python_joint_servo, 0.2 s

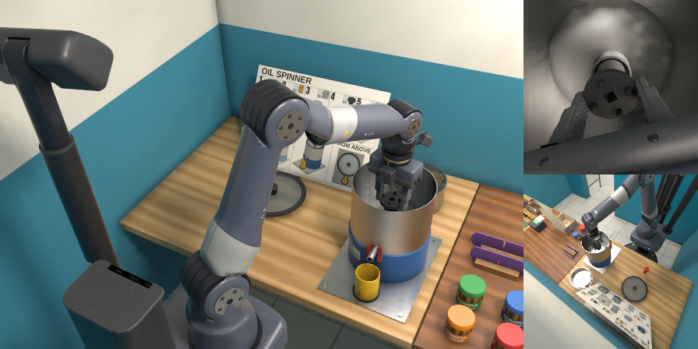R joints 27 32 78 0 71 -15, 478 -212 190, -1 0 -100, -19 -98 0, 54. Torso joints 474. Base. Camera -459 -487 1065, 64 43 -63, 51 -86 -7
arm.servo_j([0.467, 0.551, 1.363, -0.006, 1.240, -0.270])
arm.gripper.move(0.054)
torso.move(0.474)
base.move(0.000, 0.000, 0.000)

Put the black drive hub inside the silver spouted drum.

arm.servo_j([0.467, 0.557, 1.375, -0.006, 1.222, -0.270])
arm.gripper.move(0.044)
